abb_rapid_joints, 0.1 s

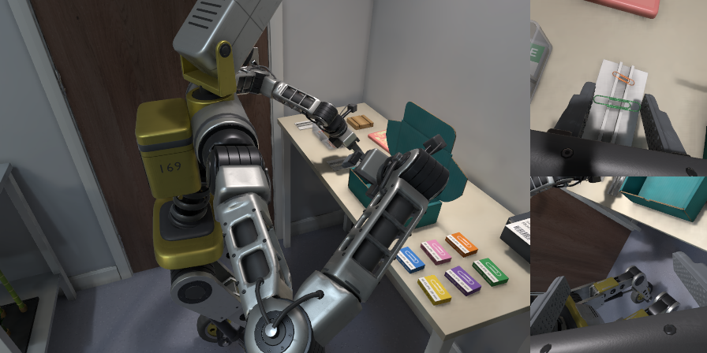R joints -11 76 32 126 -51 78 -4, 317 -234 286, 14 78 -61, 69 -52 -51, 110. L joints 63 51 -83 107 -148 68 75, 528 234 48, 61 9 -79, 14 -99 0, 49. Torso joints 380. Base. Camera -12 -759 720, 17 80 -58, 97 -24 -4
T_ROB_R: MoveAbsJ [-10.6,76.1,32.2,126.1,-51.3,77.7,-4.2], vmax, fine, tool0;
T_ROB_R: g_MoveTo 110.0;
T_ROB_L: MoveAbsJ [62.7,51.4,-83.3,107.5,-147.9,67.5,75.4], vmax, fine, tool0;
T_ROB_L: g_MoveTo 49.2;
Set_torso [380.5];
Set_base [0.0,0.0,0.0];

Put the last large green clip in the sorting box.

T_ROB_L: MoveAbsJ [66.5,55.8,-80.9,107.6,-138.1,67.4,67.0], vmax, fine, tool0;
T_ROB_L: g_MoveTo 45.2;
Set_base [-0.1,0.0,0.0];
